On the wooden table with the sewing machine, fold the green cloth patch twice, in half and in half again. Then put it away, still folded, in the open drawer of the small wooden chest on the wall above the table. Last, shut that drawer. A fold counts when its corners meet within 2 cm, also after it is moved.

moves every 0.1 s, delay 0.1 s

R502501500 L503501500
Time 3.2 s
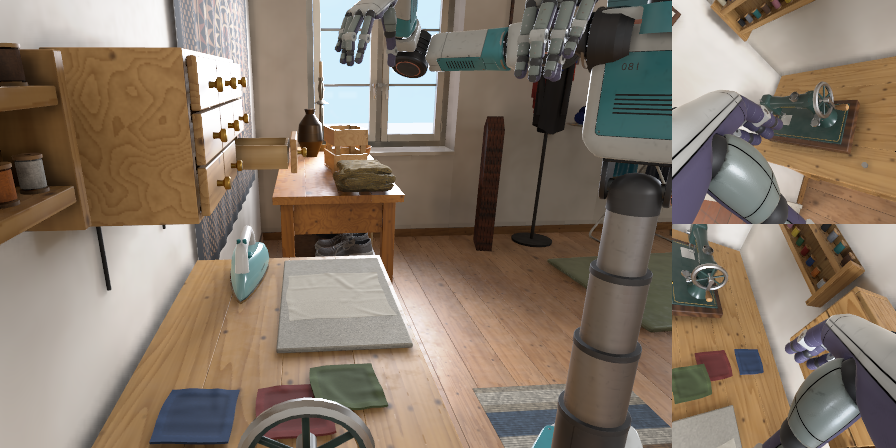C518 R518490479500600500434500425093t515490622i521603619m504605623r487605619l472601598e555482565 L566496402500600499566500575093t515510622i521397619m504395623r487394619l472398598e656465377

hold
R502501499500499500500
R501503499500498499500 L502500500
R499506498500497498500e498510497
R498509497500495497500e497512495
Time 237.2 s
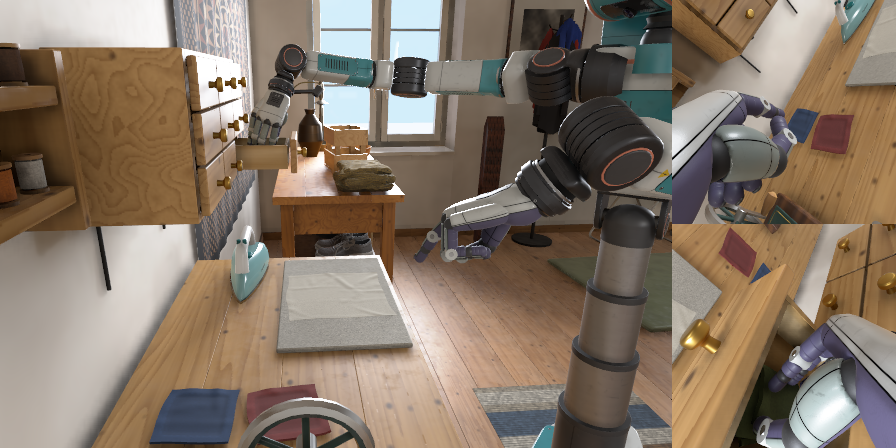C518 R458540536473594521485518403032t516515622i521552620m504573623r488573619l472579607e554498564 L539558380484599501585514449000t533422594i529390616m505471574r492474569l481472564e645528389

R504500504
R504500505
R505500504
R505500503
hold
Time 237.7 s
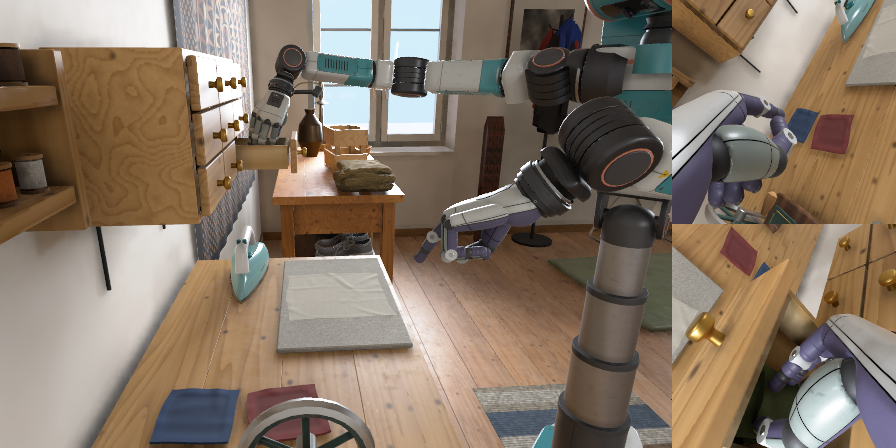C518 R458540538473594521485518403032t516515622i521552620m504573623r488573619l472579607e554497564 L539558380484599501585514449000t533422594i529390616m505471574r492474569l481472564e645528389

R505500501
hold
hold
hold
hold
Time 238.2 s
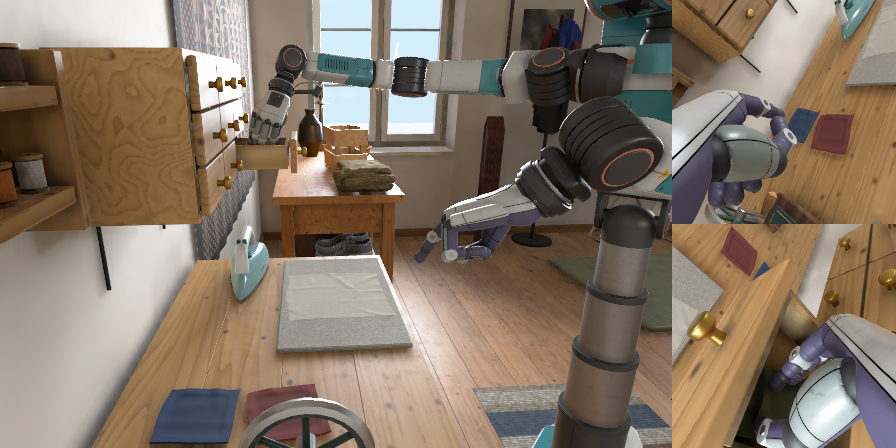C518 R458540538473594521485518403032t516515622i521552620m504573623r488573619l472579607e554497564 L539558380484599501585514449000t533422594i529390616m505471574r492474569l481472564e645528389

R504500500
hold
hold
hold
R505496501
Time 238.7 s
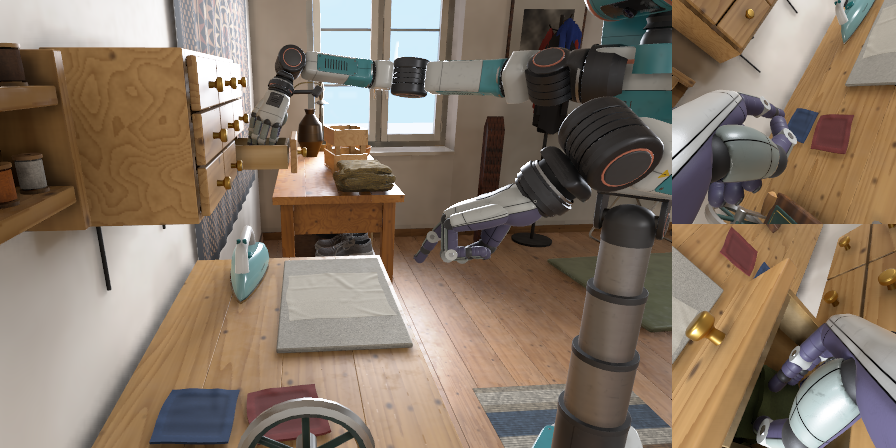C518 R458540538473594521485518403032t516515622i521552620m504573623r488573619l472579607e554498564 L539558380484599501585514449000t533422594i529390616m505471574r492474569l481472564e645528389

R505493501
R505491500
R505490500499499500500
R505490500497496499500
R506489498495493499500
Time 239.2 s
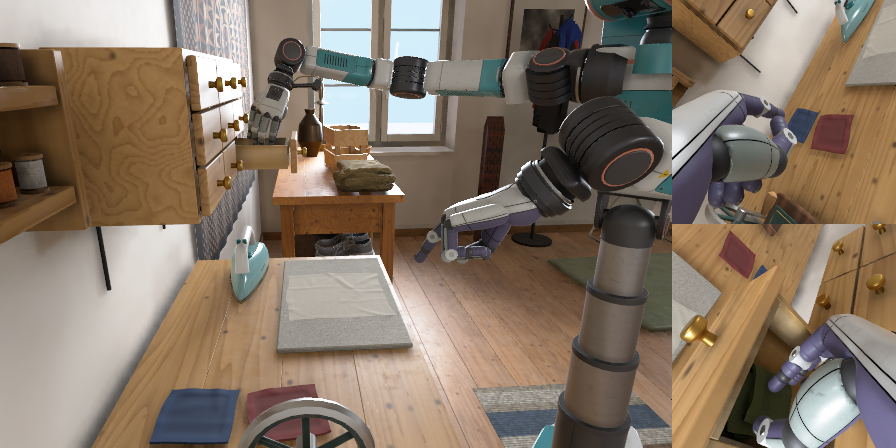C518 R458535538473595518488516402032t516515622i521552620m504573623r488573619l472579607e552498562 L539558380484599501585514449000t533422594i529390616m505471574r492474569l481472564e645528389

R507487497493491498500
R508487497493490497500
R509493496496494498500
R509499496
R509501500500500500500
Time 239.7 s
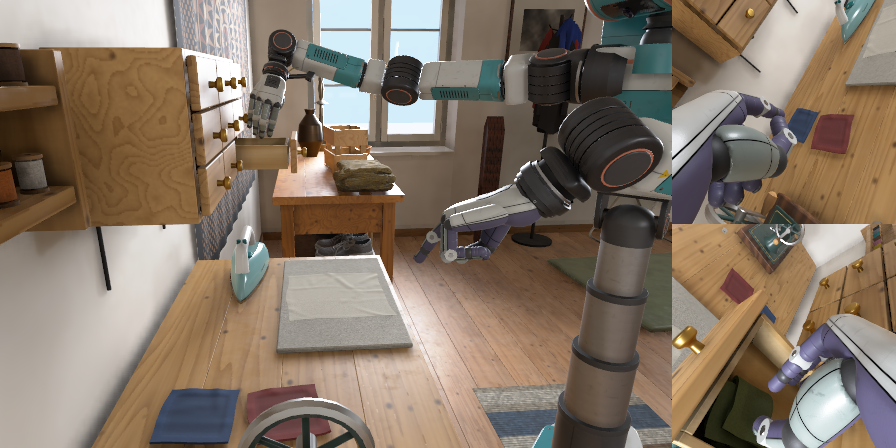C518 R458530536475597507501507400032t516515622i521552620m504573623r488573619l472579607e547499553 L539558380484599501585514449000t533422594i529390616m505471574r492474569l481472564e645528389

hold
hold
R508502499500501501500
hold
R509500500503502500500
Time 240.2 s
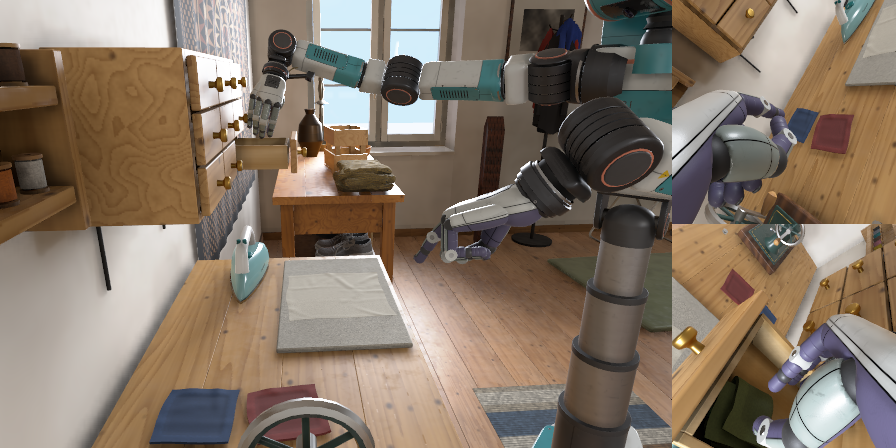C518 R458530536476597506501507400032t516515622i521552620m504573623r488573619l472579607e547499553 L539558380484599501585514449000t533422594i529390616m505471574r492474569l481472564e645528389

R509498498509504499500
R509496496514505498500
R509495496515505497500
R508496497515505497500
R507496498515506497500
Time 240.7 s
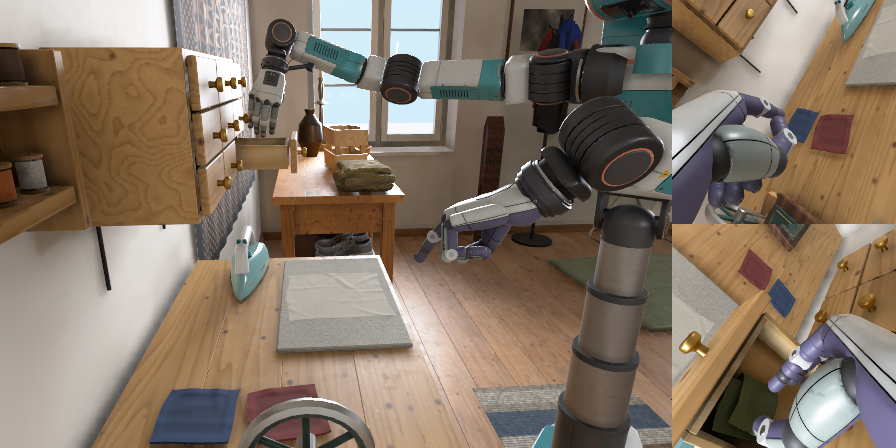C518 R460528536481594528495528404032t516515622i521552620m504573623r488573619l472579607e546499551 L539558380484599501585514449000t533422594i529390616m505471574r492474569l481472564e645528389

R507497497511504497500
R507498498505502499500
hold
hold
hold
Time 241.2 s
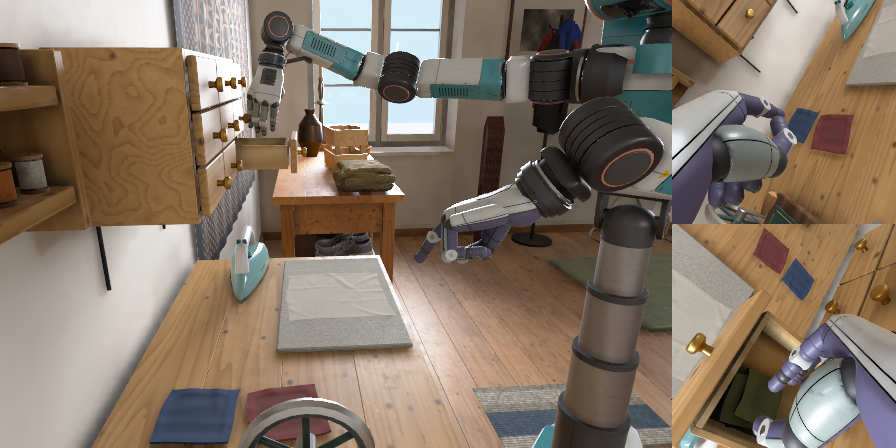C518 R460526535486590541491540409032t516515622i521552620m504573623r488573619l472579607e544497546 L539558380484599501585514449000t533422594i529390616m505471574r492474569l481472564e645528389

R512497499493504503500t499504500i500520503m500503500r500503500l500499500
R519492499487508505500t499501500i500526503m500506500r500507500l500502500
R522489501485509505500t499497500m500509500r500509500l500505499
R522488499484509505500t499492499i500518500m500510499r500511500l500508498
R521489497484509506500t500489500i500514500m500511500r500511500l500509497
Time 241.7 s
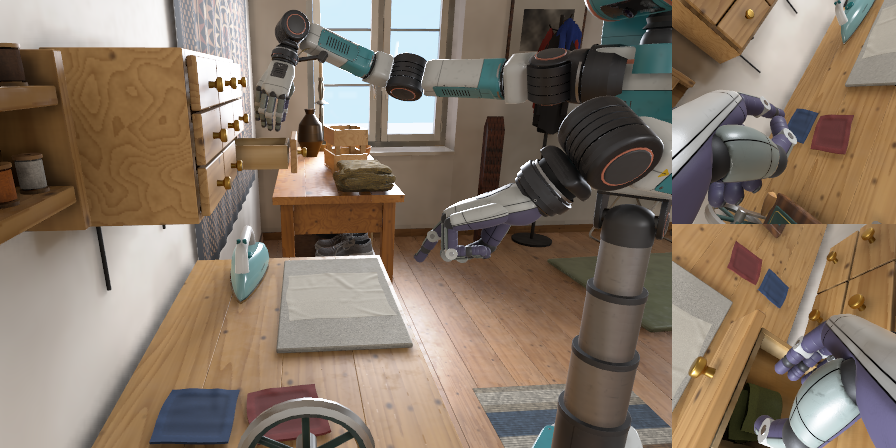C518 R466523534484595527479523405049t515515622i521577623m504580623r488581619l472582606e551497560 L539558381484599501585514449000t533422594i529390616m505471574r492474569l481472564e645528389

R521489498484510506500t500488500i500513499m500511500r500511500l500508497
R521491500483510505500t500488500i500511498m500511500r500509500l500508497e527484526
R521494500483509505500t500489500i500511498m500511500r500510500l500508497e525492522
R521498500484509505500t500489500i500510497m500511500r500511500l499509496
R521501502485510505500t500491500i500508498m500509500r500510500l499507496
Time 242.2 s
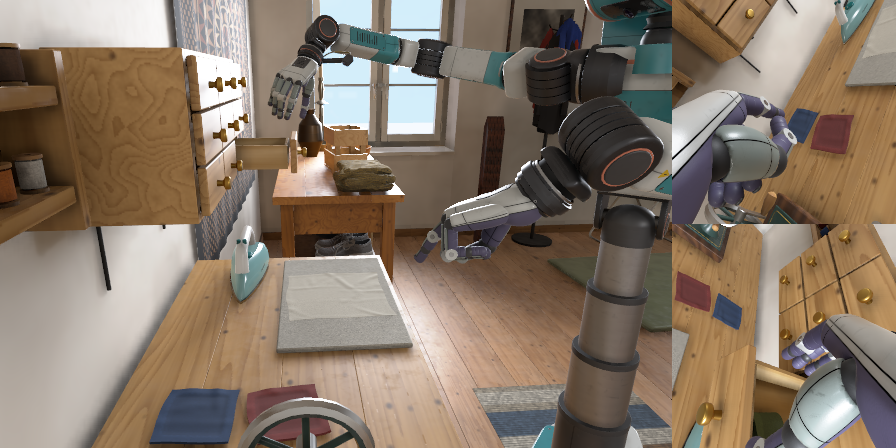C518 R477519532476597499460490409089t515495622i521599621m504600623r488600620l472597601e574484583 L539558380484599501585514449000t533422594i529390616m505471574r492474569l481472564e645528389

R522504503486512504500
R523507504487513503500l500502499
R523511504488513503500
R523514505489514503500
R524516506489514503500
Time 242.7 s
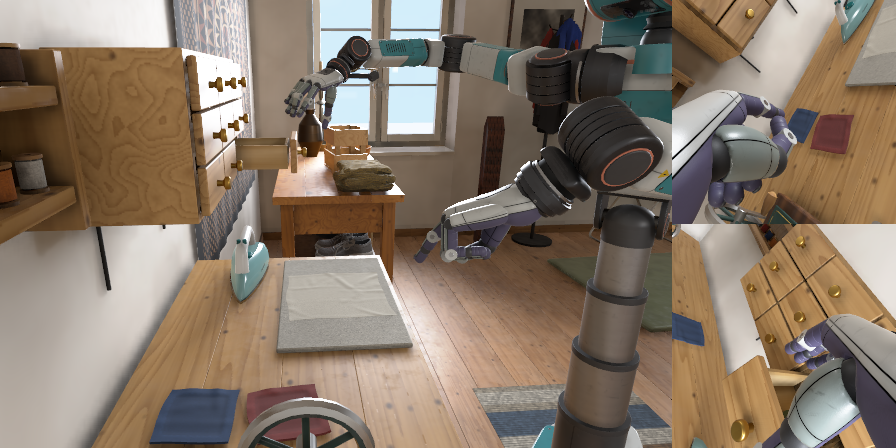C518 R488524534467593484441466427093t515490622i521603619m504605623r488606619l471601599e594481593 L539558380484599501585514449000t533422594i529390616m505471574r492474569l481472564e645528389

R524518507489514504500
R522519507488514504500
R520519507489513503500
R516519505490513504500
R512521503490514504500
